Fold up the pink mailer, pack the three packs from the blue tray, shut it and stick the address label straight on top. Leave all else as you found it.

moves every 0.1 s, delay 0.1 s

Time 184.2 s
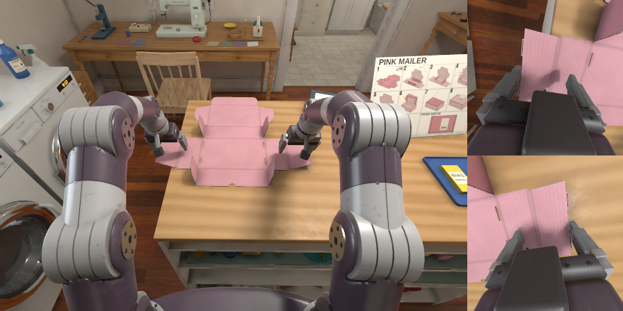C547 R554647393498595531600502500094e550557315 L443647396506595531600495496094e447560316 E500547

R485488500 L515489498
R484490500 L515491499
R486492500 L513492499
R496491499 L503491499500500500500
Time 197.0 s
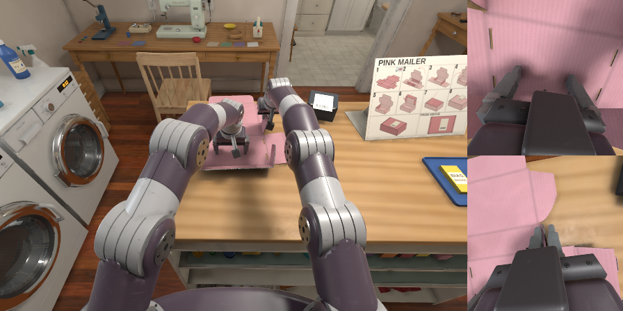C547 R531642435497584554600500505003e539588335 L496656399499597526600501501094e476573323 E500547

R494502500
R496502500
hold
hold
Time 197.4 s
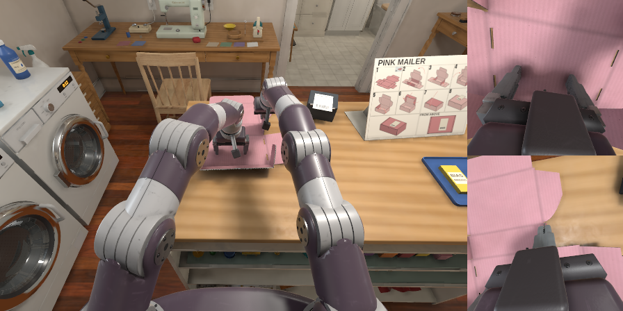C547 R529642435498584554600499504002e538589336 L496656399499597526600501501094e475573324 E500547

R498499496
R499495490
R499492482
R498489474496500501500
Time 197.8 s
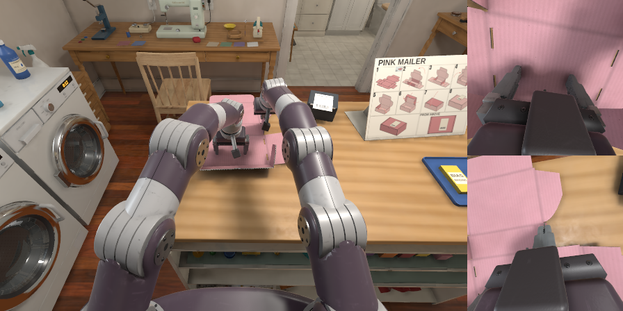C547 R529641434499583556600499504002e538584333 L496656398499597525600500500094e475573323 E500547

R498490469
R497494467494498502500
R497498467
R498501470494498501500
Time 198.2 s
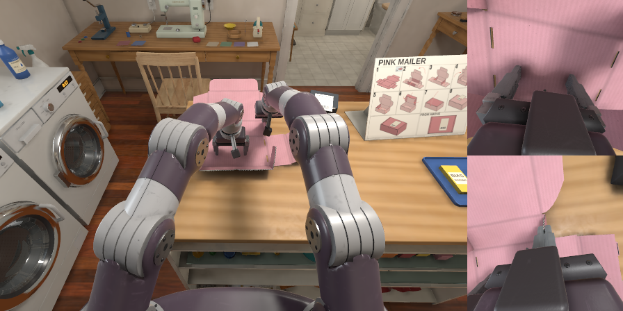C547 R530638424500582557600499502003e538571326 L496656397500597524600501500094e475573323 E500547

R497503479
R497503488494498500500
hold
hold
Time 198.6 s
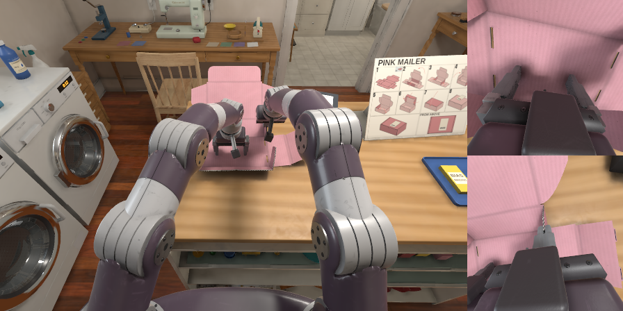C547 R530638418499583556600500502002e538565322 L496656398500597524600501500094e475573323 E500547

R499505485493499500500
R500508476491501500500
R501512472
R500514472493500500500
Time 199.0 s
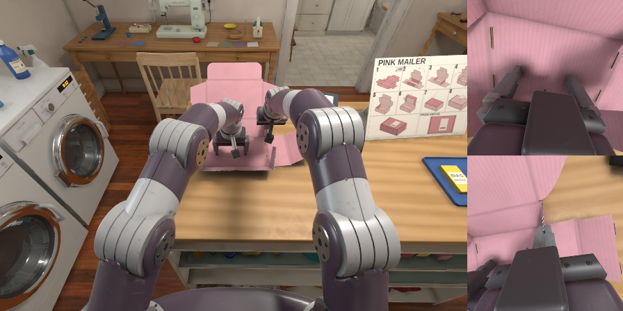C547 R530639414500585553600500501003e539563320 L496656398500597524600501500094e475573323 E500547

R499517473493500500500
R499519476493499500500
R499519479493499500500
R499517483
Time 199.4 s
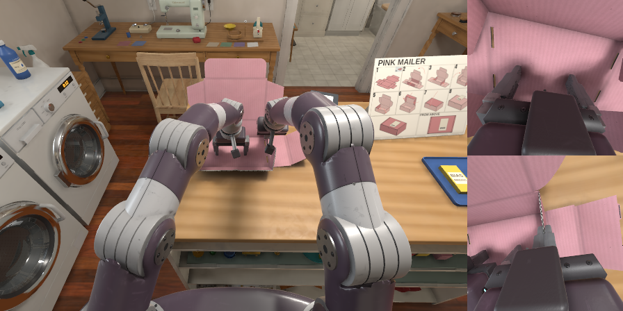C547 R530644406500586552600500500003e539560316 L496656398500597524600501500094e475573324 E500547

R499513488
hold
hold
hold
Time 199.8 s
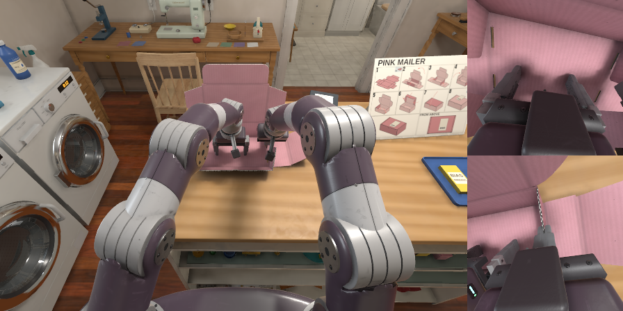C547 R530647403500586551600500500002e539560316 L496656398500597524600501500094e475573324 E500547

L494491503503499500460
L489470504505499500460
L486453505507499499474
L483452504508500499492
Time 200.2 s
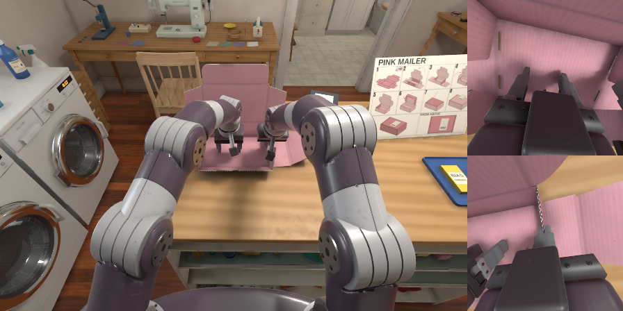C547 R530647402500587550600500500002e539559315 L493650398499596527600501500054e474569321 E500547

L472464506509500500500
L460478507509500500500
L453490509510500500500
L454500510510500501500
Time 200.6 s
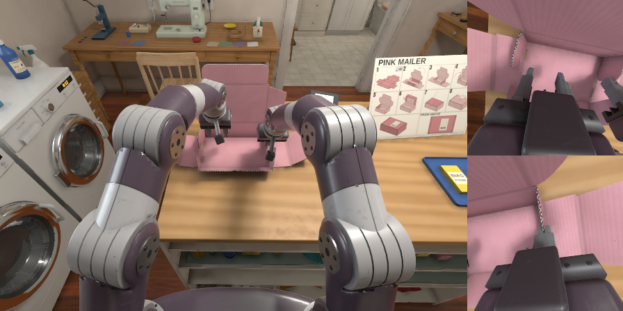C547 R530647402500587549600500500002e539559315 L482635401500592539600500500046e466559315 E500547

L469518512506499501500
L486533513503499500500
L498526509
L503509503
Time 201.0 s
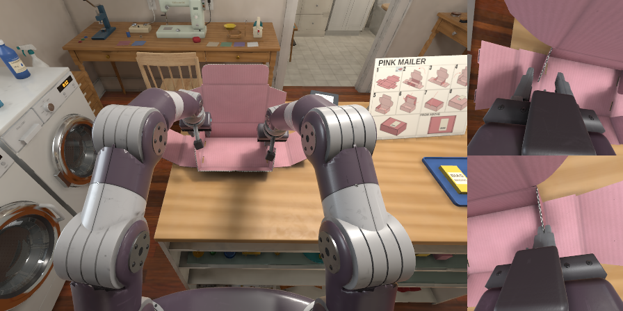C547 R530647402500587549600500500002e539559315 L468643407500588548600500501046e461562317 E500547

L503501499
hold
hold
L500500500500500500460
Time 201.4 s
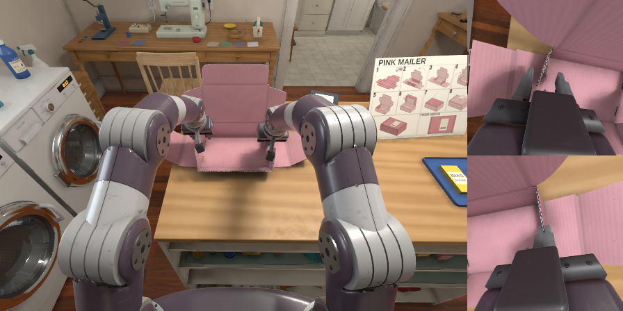C547 R530647402500587549600500500002e539559315 L469644407500587548600500501046e461562318 E500547

L500499500500500500460
L500499499500500500469
hold
L500499499500500500500
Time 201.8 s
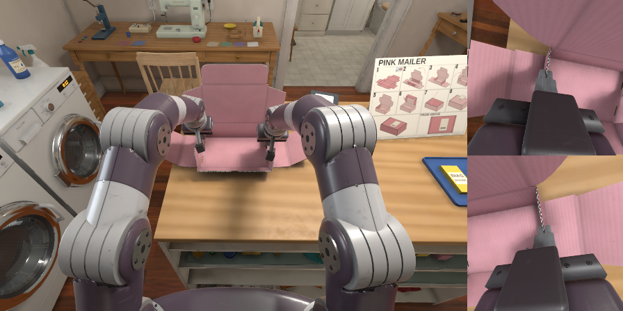C547 R530647402499587549600500501002e539559315 L469644407500588548600500500002e461562318 E500547

hold
hold
R502497497497500499540
R503491494497500499540
R504496480498500500540
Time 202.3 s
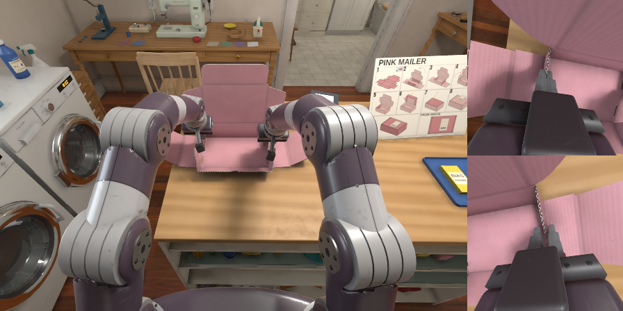C547 R531645400500588547600499501042e539558314 L469644407500588548600500500002e461562317 E500547

R505508466497500500526
R504516471
R502518485
R500513501501500500500
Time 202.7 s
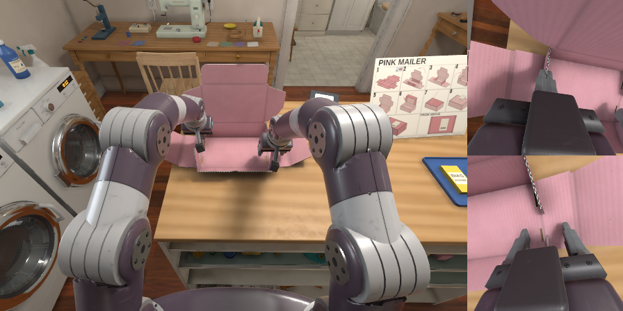C547 R532651390500589545600500501068e540556310 L469644407500588548600500500002e461562317 E500547

R500505512503500500500 L500500500
R500502517503501500500
R500505519503500500500
R500508519504500500500
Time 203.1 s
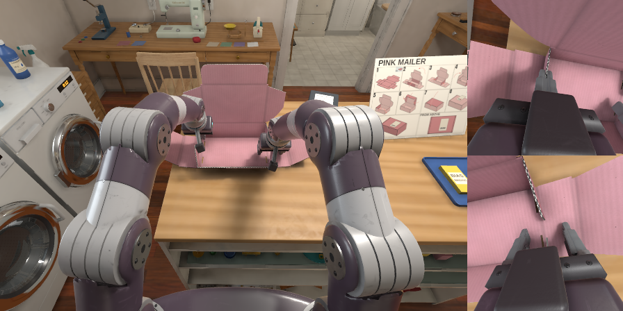C547 R532652397500587549600500501068e540559314 L469644407500588548600500500002e461562318 E500547

R501510518505500500500
R501512517505500500500
R501514516505500500500
R501513509
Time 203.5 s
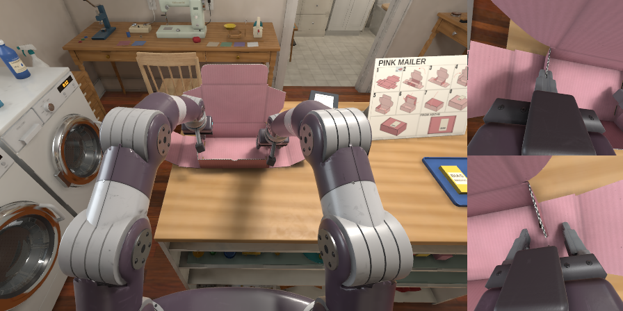C547 R532653405499585552600500501068e539564319 L469644407500588548600500500002e461562318 E500547

R502510502
hold
hold
R499507499503501499466
R496506500503501499460
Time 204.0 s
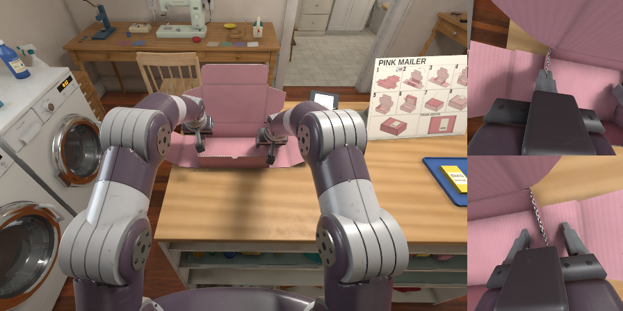C547 R531654406499585552600500501068e539565319 L469644407500588548600500500002e461562318 E500547

R496504501503500500460
R499504500503500500472
hold
R501504499
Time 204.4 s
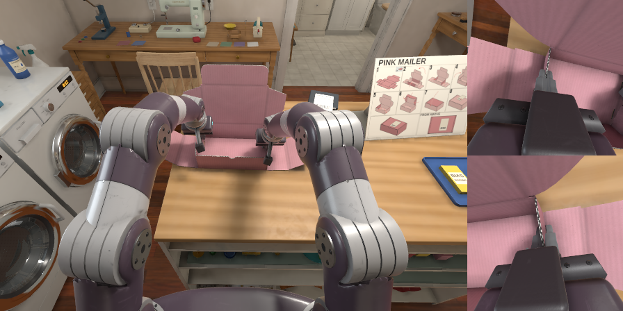C547 R530654406500585553600500501006e538565319 L469644407500588548600500500002e461562317 E500547

hold
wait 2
L500497499500500500522
L500492498
L497476492501502500500
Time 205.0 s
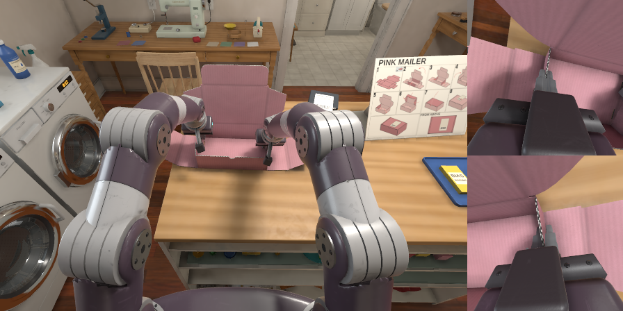C547 R530654406499584554600500501006e538565319 L469644407500588548600500500002e461562317 E500547

L491461488502504499500
L475463491502503498500
L459478496501501498494
L451494501499500499476
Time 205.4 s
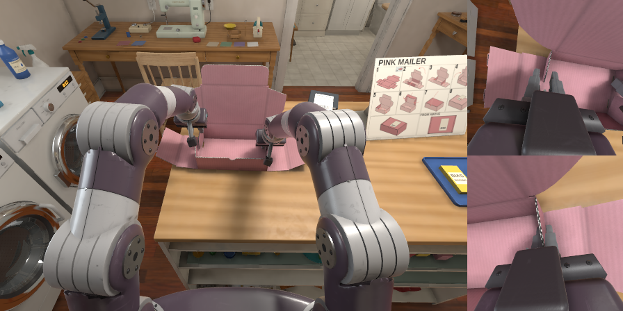C547 R530654406499584554600501501006e538564319 L464632404501586550600501496024e457555311 E500547

L450499503
L450502502
L450506502
L456515502
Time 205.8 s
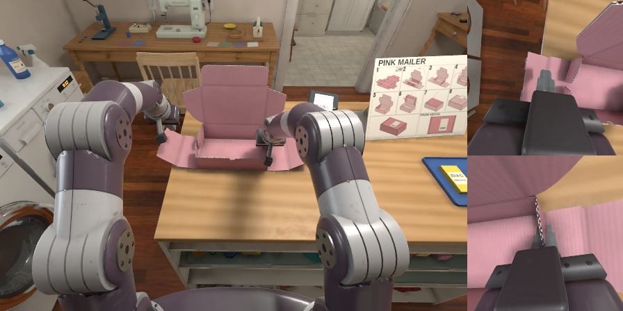C547 R530654406499584554600500501006e538564319 L443631404502587549600500495000e448555312 E500547

L464525501
L479537501
L495543500
L506528499
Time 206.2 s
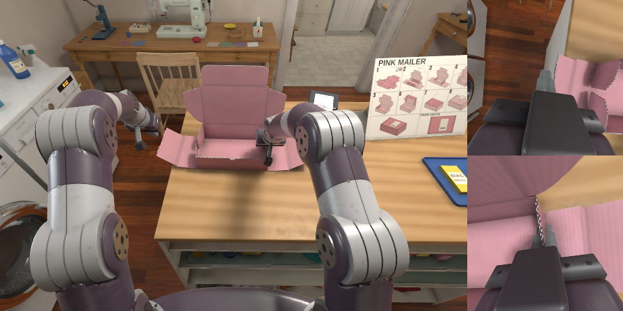C547 R530654406499584554600500501006e539564319 L427642405503587549600500496000e440561316 E500547

L512507499
L519486498
L526474498
L530470498500500500500
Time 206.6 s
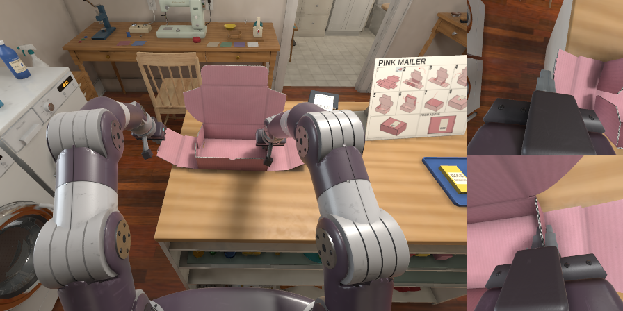C547 R530654406499584554600500501006e539564319 L432646405502587550600500496000e442562317 E500547

L532472499500500500531
L534474499
L537478498500500500540
L539483498500500500521
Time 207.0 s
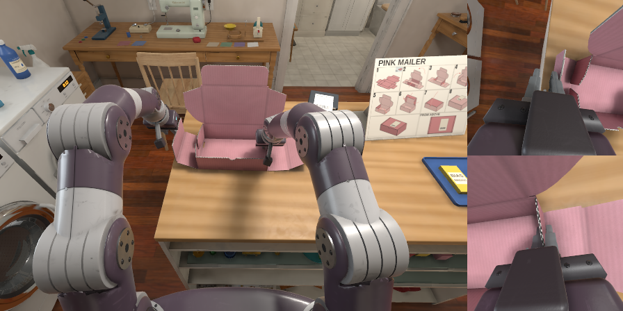C547 R530654406499584554600500501006e539565319 L447633404502587550600501496045e451555312 E500547

L541490498500500499526
L541501498
L538512498
L531522498
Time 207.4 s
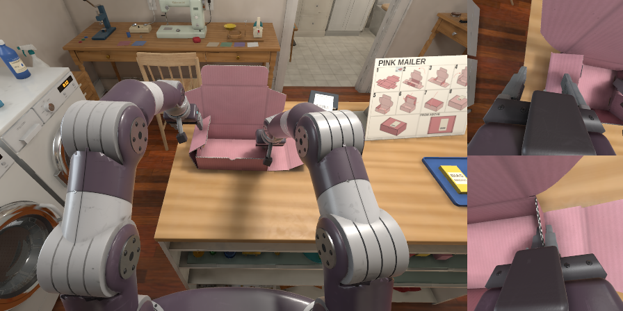C547 R530654406499584554600500501006e538565319 L464630404502586550600500496073e458555311 E500547

L522528499499501500494
L513529499
L505526499500500500492
L498520500
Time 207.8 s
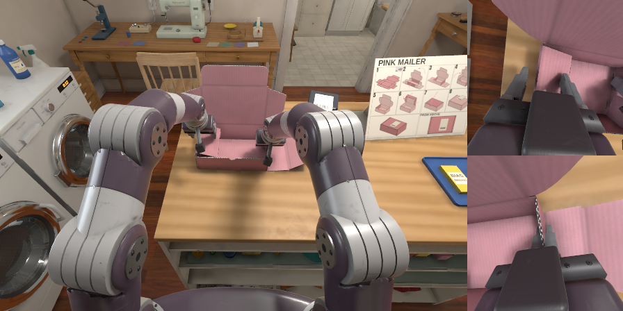C547 R530654406499584554600500501006e538564319 L472642403502587550600500496062e462559314 E500547

L494516500500500500492
L492513500
L492510500500500500489
L494508500
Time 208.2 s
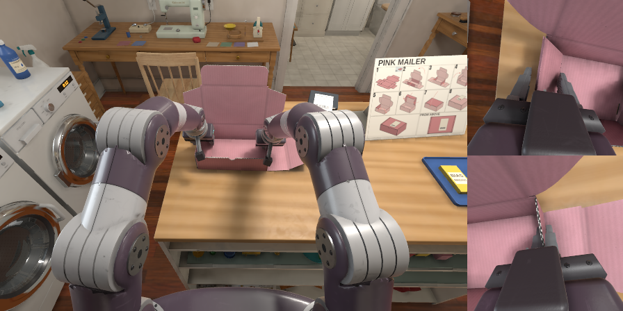C547 R530654406499584554600500501006e538564319 L470648403502587550600500496055e461561316 E500547

L496507500500500501490
L497507500
L498506500
hold
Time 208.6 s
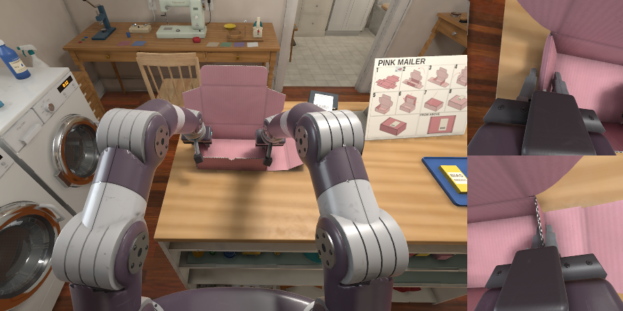C547 R529654406499584554600500502006e538564319 L469650403502586550600500496034e460562317 E500547

hold
hold
hold
hold
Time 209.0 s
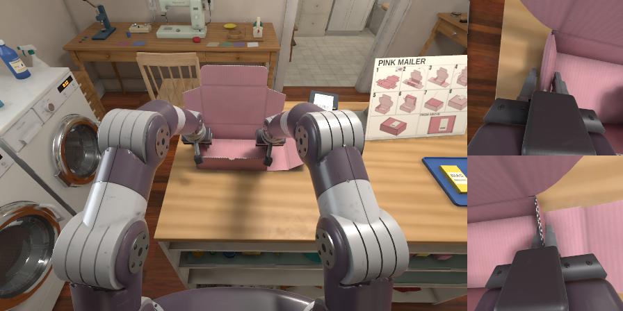C547 R530654406499584554600500501006e538564319 L469651403502586550600500496034e461563317 E500547

hold
R501500499501501499518 L494502499503497506487
R500493496 L491503499507494511500
R500475491499502499500 L494502499506495508500
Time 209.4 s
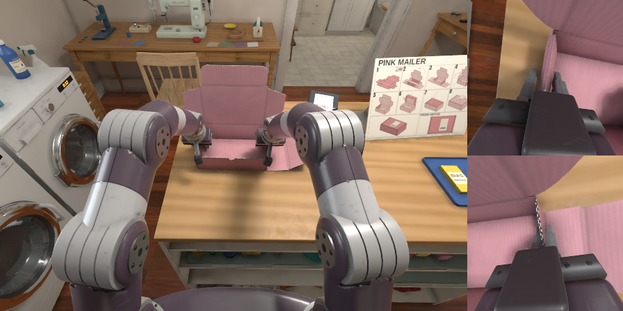C547 R529654405499585553600500501024e538563318 L467652403496585553600505499025e462563315 E500547

R499457486498503500500 L498502499503497504500
R500450485496504500500
R506453486496503500500 L499502500501499502496
R524468490497502500500
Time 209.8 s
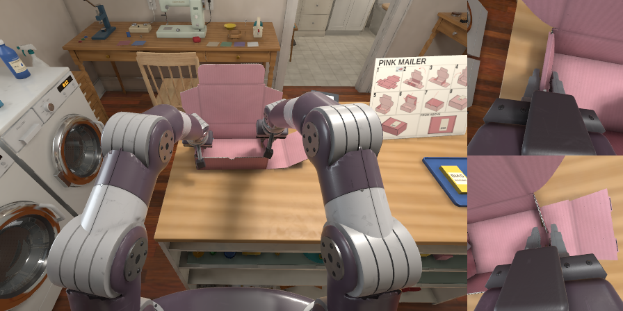C547 R530639400502586551600500497024e538556311 L467652403492583555600508502024e463563315 E500547

R542485494498501500476
R551496497
R552500497
R552503497
